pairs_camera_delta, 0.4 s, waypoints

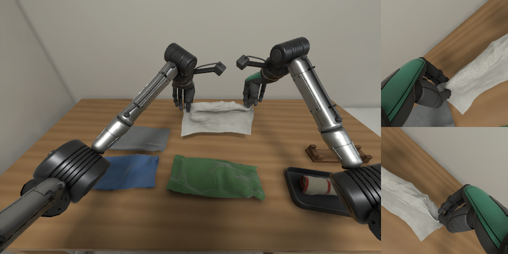R 213 -85 564, 1 80 60, -6 -60 80, 0, tips 16 43 123, 21 55 126, 4 53 125, -13 48 122, -27 50 109. L -8 -72 575, -1 80 60, -2 60 -80, 0, tips 14 -38 123, 23 -50 125, 5 -50 125, -13 -47 122, -28 -49 109. Base. Head 0 35. Camera 1336, 0 -76 -65

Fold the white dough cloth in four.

R: position x=-4 y=+21 z=-36 rotation rx=-3.9 ry=+0.0 rz=+0.0 grip=+1 thumb thumb_x=+2 thumb_y=+18 thumb_z=-8 index index_x=-1 index_y=-12 index_z=-5 middle middle_x=+0 middle_y=-6 middle_z=-3 ring ring_x=+0 ring_y=+1 ring_z=+0 little little_x=+0 little_y=+1 little_z=+0 | L: position x=-5 y=+21 z=-37 rotation rx=-4.0 ry=+0.0 rz=+0.0 thumb thumb_x=+3 thumb_y=-19 thumb_z=-8 index index_x=-2 index_y=+11 index_z=-5 middle middle_x=+0 middle_y=+5 middle_z=-3 ring ring_x=+0 ring_y=+0 ring_z=+0 little little_x=+0 little_y=+0 little_z=+0 | base forward=+0 left=+0 turn_left=+0.0 | head pan=+0.1 tilt=+0.0
